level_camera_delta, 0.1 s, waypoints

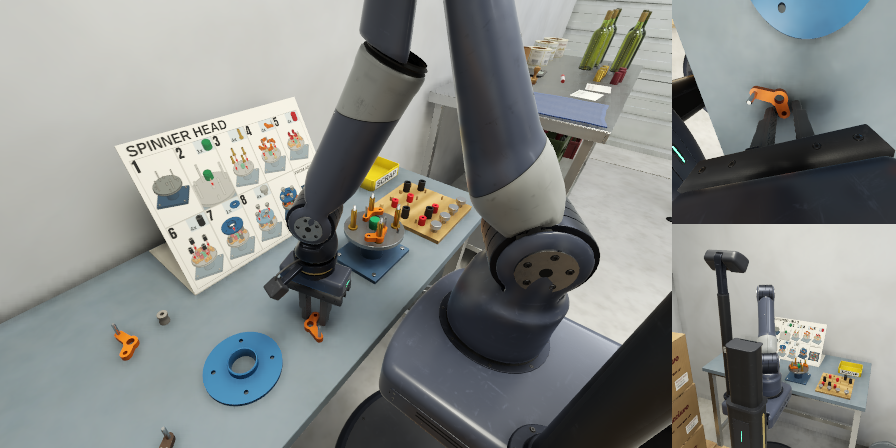R -22 500 395, -1 100 0, -92 -1 39, 25. Base. Camera 1314, 2 60 80, 100 -3 0

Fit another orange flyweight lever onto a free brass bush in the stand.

R500499500500501499475 B500500500
